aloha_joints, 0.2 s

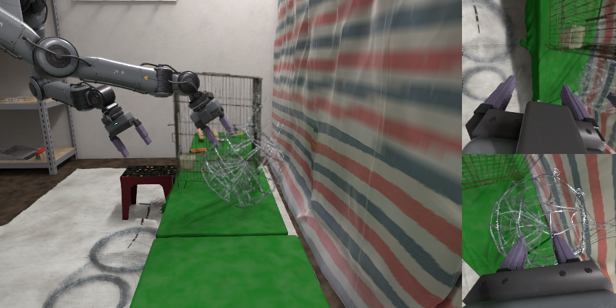R joints 45 -19 -31 35 17 -54 119, 701 52 251, 55 0 -84, 83 -15 54, 53. L joints -14 26 -34 117 19 -67 102, 386 171 193, 50 0 -87, 85 -20 49, 94. Torso joints 242. Base. Camera 686 -978 503, 3 96 -28, 100 -4 0
[-0.242, 0.448, -0.596, 2.045, 0.337, -1.173, 1.782, 1.00, 0.779, -0.335, -0.547, 0.617, 0.305, -0.948, 2.084, 0.57, 0.242, 0.000, 0.000, 0.000]

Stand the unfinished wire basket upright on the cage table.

[-0.240, 0.448, -0.602, 2.045, 0.342, -1.173, 1.782, 1.00, 0.661, -0.283, -0.649, 0.741, 0.296, -0.838, 2.087, 0.50, 0.242, 0.000, 0.000, 0.000]
